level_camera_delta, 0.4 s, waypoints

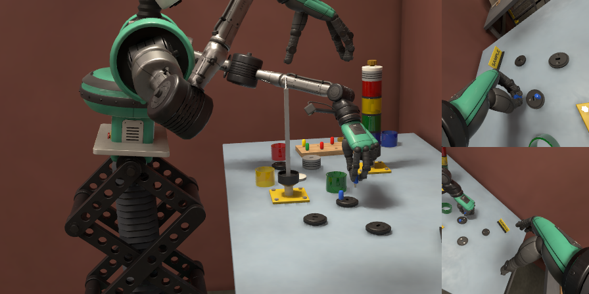R 187 154 1205, 0 100 0, 99 0 13, 96, tips 15 -12 123, 21 106 124, 4 106 125, -13 107 122, -28 104 102. L 322 500 1454, 0 100 0, -30 0 95, 4, tips 16 -35 124, 24 -51 125, 6 -57 125, -10 -42 58, -21 -41 52. Base. Camera 580, -1 27 96, 100 6 0

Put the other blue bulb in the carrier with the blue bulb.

R500500500t500500500i500500500r500500500 L500520501500500500496t500491497i499502499m500507497r500499498l500500499
